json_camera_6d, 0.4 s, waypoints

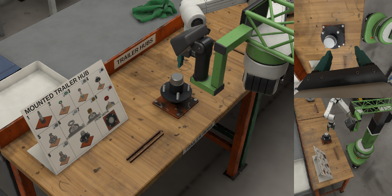R 169 -123 1677, 0 74 68, 84 37 -40, 71. Base. Camera 1280, 0 -74 -68
{"arm": {"position": [0.169, -0.123, 1.677], "rotation": [0.548, -0.564, 0.618, 0.836, 0.374, -0.401], "gripper": 0.071}, "base": [0.000, 0.000, 0.000]}

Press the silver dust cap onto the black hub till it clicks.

{"done": true}
